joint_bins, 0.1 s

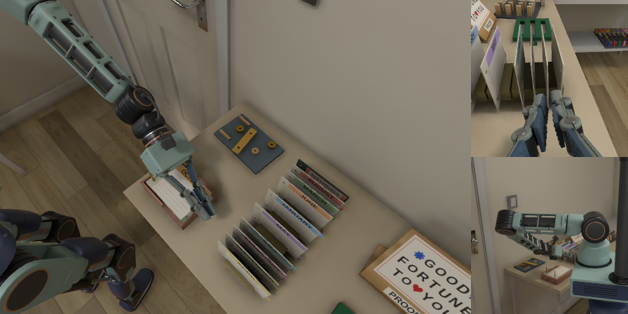R joints -10 84 -52 113 -19 16 -69, 228 -453 102, -45 -76 -47, -89 37 26, 8. Torso joints 422. Base. Camera 56 -579 676, 49 17 -86, 35 -94 2

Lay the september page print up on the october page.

130 134 125 130 133 115 136 17 128 128 128 128
